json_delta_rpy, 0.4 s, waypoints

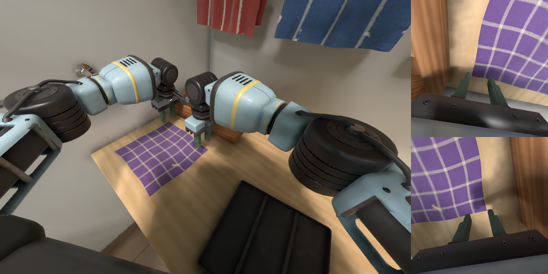R 575 104 54, -1 0 -100, 86 -51 -1, 38. L 689 289 51, 6 15 -99, -88 48 2, 38. Base. Head 12 45. Camera 215 17 446, 69 15 -71, 21 -98 0

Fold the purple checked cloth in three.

{"right": {"position": {"x": 5.3, "y": 2.6, "z": -39.2}, "rotation": {"roll": 3.7, "pitch": -1.1, "yaw": -0.4}}, "left": {"position": {"x": 5.6, "y": 3.4, "z": -37.4}, "rotation": {"roll": 0.7, "pitch": 0.6, "yaw": 0.0}}, "base": {"forward": 0.1, "left": 0.1, "turn_left": 0.0}, "head": {"pan": -0.1, "tilt": 0.1}}
